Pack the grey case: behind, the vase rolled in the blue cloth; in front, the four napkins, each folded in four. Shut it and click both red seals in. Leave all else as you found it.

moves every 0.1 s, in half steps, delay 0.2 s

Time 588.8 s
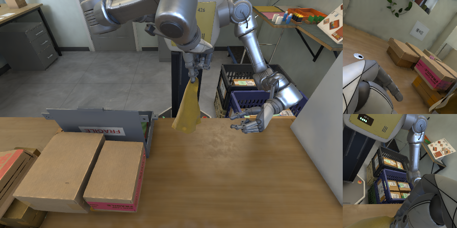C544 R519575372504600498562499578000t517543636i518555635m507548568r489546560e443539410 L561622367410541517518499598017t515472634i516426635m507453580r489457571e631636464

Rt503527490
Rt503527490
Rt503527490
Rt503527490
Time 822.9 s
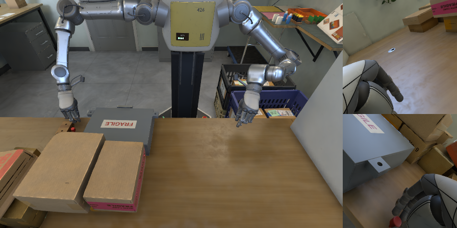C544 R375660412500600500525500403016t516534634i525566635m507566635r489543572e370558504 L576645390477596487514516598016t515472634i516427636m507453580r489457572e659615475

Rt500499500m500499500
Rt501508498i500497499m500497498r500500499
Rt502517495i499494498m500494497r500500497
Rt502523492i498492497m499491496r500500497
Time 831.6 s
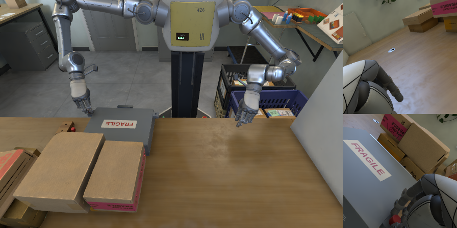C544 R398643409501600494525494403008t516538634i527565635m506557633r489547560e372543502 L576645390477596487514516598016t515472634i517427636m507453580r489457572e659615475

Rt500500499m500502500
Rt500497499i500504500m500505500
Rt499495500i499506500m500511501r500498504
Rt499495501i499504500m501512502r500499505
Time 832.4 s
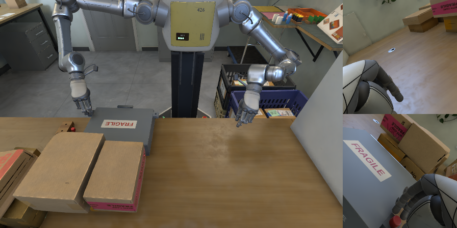C544 R398643409502600494525494403023t515531634i526570635m507570635r489545567e372543502 L576645390477596487514516598016t515472634i516427636m507453580r489457572e659615475

Rr500499502
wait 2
R500496504
R500492504
R502490502502500502500
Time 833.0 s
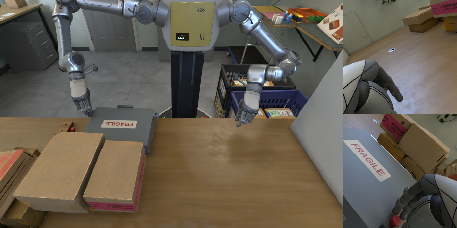C544 R398643409502600494525494403022t515532634i525570635m507569635r489543571e372543502 L576645390477596487514516598016t515472634i516427636m507453580r489457572e659615475

R502488500504500502500
R502486500
R502486502504500500500t500501500i500499500
R500486502504500500500
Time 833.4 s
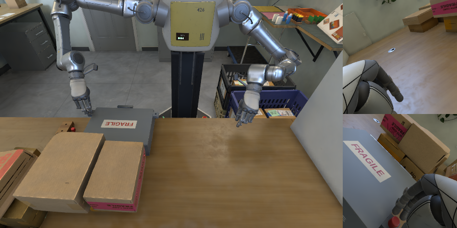C544 R398642409501600496525495403022t515532634i525569635m507569635r489543571e372540501 L576645390477596487514516598016t515472634i516427636m507453580r489457572e659615475

R500486502504500502500
R500486502504500502500
R500488500
R502492502502500500500
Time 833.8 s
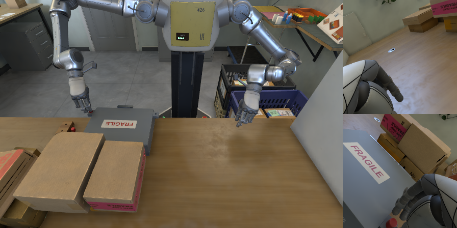C544 R398639409500600498525498403020t516533634i525569635m507569635r489543571e373538501 L576645390477596487514516598016t515472634i516427636m507453580r489457572e659615475

R502494502
hold
hold
Rt500501500m500499500
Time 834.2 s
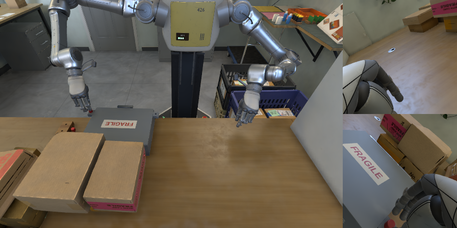C544 R398638409500600500525500403020t516533634i525569635m507569635r489543571e373538501 L576645390477596487514516598016t515472634i516427636m507453580r489457572e659615475

Rt501505500i500496500m500496500
Rt501505500m500495500
Rt501505500i500495500m500495500
Rt501505500i500495500m500495500
Rt501504500i500495500m500495500
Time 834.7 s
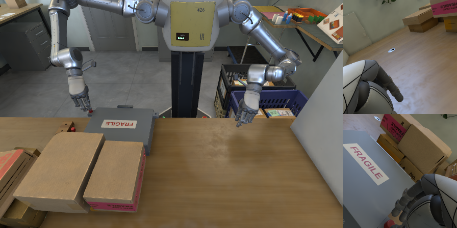C544 R398638409500600500525500403011t516538634i525564635m507564635r489543571e373538501 L576645390477596487514516598016t515472634i516427636m507453580r489457572e659615475

Rt501505500i500495500m500495500
Rt501505500i500495500m500495500
Rt500503500m500498500
Rt501511496i499494498m499494497r500500499
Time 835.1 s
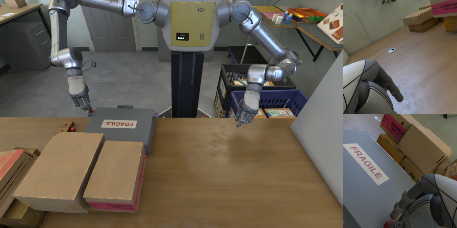C544 R398638409500600500525500403000t517544635i526557636m507557635r489543571e373538501 L576645390477596487514516598016t515472634i517427636m507453580r489457572e659615475

Rt504530485i496485493m498485492r500500497
Rt506541475i494478489m498480488r500500497
Rt504532483i496482492m497486492r500500497
Rt505523488i497487494m497492495r500500497
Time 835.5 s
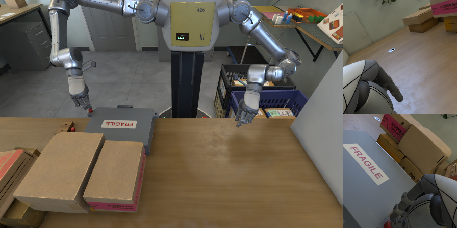C544 R398638409500600500525500403000t518549633i525556635m508552633r489544568e373538501 L576645390477596487514516598016t515472634i516427636m507453580r489457572e659615475

Rt503512494i500489496m499501501r500500497
Rt501504497i503492497m500506503r500500497
R502500504t499495501i500497500m501508505r500501497
R502502504r500501497
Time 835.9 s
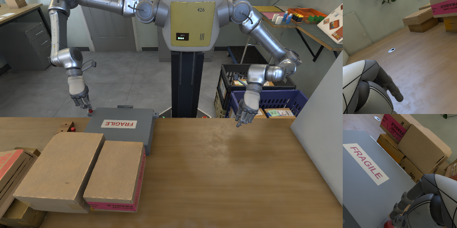C544 R398638409500600500525500403000t519551632i527558636m505548631r489544565e373538501 L576645390477596487514516598016t515472634i516427636m507453580r489457572e659615475

R502502504t499497500i499498499r500501499
R502502504r500501501
R502502504
Rr500500502
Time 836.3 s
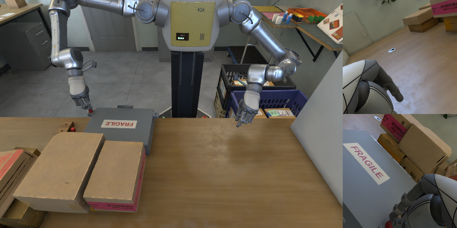C544 R398639409500600500525500403000t518549631i526558636m506549632r489545563e373538500 L576645390477596487514516598016t515472634i516427636m507453580r489457572e659615475

hold
Rm500506503
Rt499497501
R500492502
R500484502
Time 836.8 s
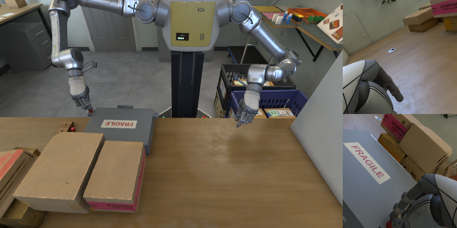C544 R398639409500600500525500403000t518548631i526558636m506551633r489545565e373538500 L576645390477596487514516598016t515472634i516427636m507453580r489457572e659615475

R502480502t500499500
R502478502i500498500
R502484502t503516493i498490496m499492495r500500501
Rt508535480i495480490m498482488
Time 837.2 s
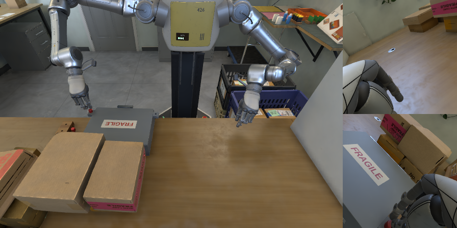C544 R398636409500600500525500403000t518546632i526557636m506555635r489545565e373536501 L576645390477596487514516598016t515472634i516427636m507453580r489457572e659615475

R500498502r500501497
Rt505521488i496484493m499494497r500501497
Rt503511493i500485495m500504504r500501497
Rt501504496i501492498m500505504r500501498
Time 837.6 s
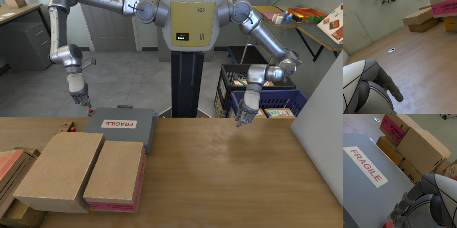C544 R398635409500600500525500403000t519554629i523561636m505541626r489546563e374535501 L576645390477596487514516598016t515472634i516427636m507453580r489457572e659615475

Rt502510493i502503501m500506504
Rt504519491i506537502m501531513r500494510
Rt507534481i508570489m500572511r498506548
Rt507534480i502577473m500599488r494555567
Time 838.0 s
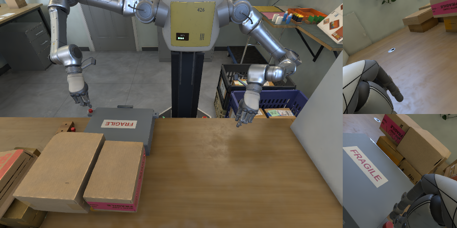C544 R398635409500600500525500403000t520556627i527564638m505547631r489546561e374535501 L576645390477596487514516598016t515472634i516427636m507453580r489457572e659615475

Rt506527482i498553471m498584469r492608534
Rt503515490i496524481m499542474r494600493
Rt502507495i497508492m499510492r499544484
Rt500502499i496497503m500497503r500509492
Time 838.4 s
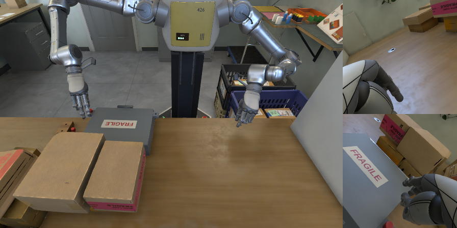C544 R398635409500600500525500403041t529595605i531648612m505656620r482626627e374535501 L576645390477596487514516598016t515472634i516427636m507453580r489457572e659615475

Rt498491501i491469522m499466519r501482511
Rt496473496i489433529m500414509r503437515
Rt494457487i494416517m502399467r506403483
Rt495461486i499439502m503433445r506421449
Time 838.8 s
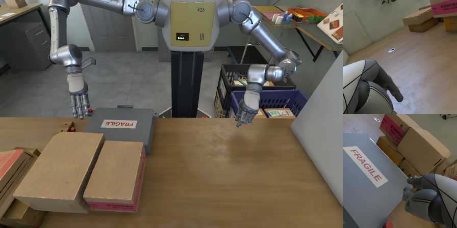C544 R398635409500600500525500403022t529594602i522630627m504635632r482636621e374535501 L576645390477596487514516598016t515472634i516427636m507453580r489457572e659615475

Rt498478485i501471497m502478458r503465450
Rt500494493i500492498
Rt500498497i500496499m500499496r501499493
Rt500499498r500500495
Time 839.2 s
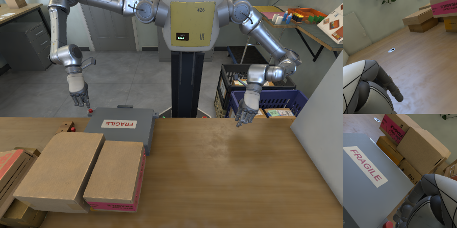C544 R398635409500600500525500403000t522549589i519555636m507548582r489543577e374535501 L576645390477596487514516598016t515472634i516427636m507453580r489457572e659615475

R500502504t500499498
R496506506i500499500
R496508506
R498510504
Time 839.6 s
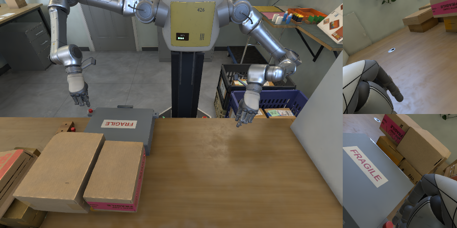C544 R398636410500600500525500403000t523548587i519553635m507547580r489543571e373536501 L576645390477596487514516598016t515472634i516427636m507453580r489457572e659615475

R500510504
R500510504
R500506502
R502502502
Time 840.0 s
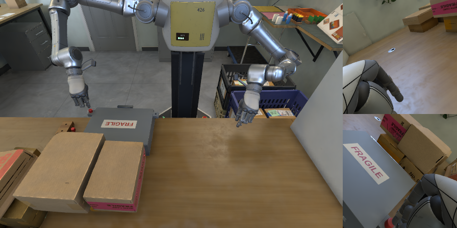C544 R398638410500600500525500403000t523548587i519552635m507547580r489543571e373537501 L576645390477596487514516598016t515472634i516427636m507453580r489457572e659615475

hold
hold
R500500502
R500502502
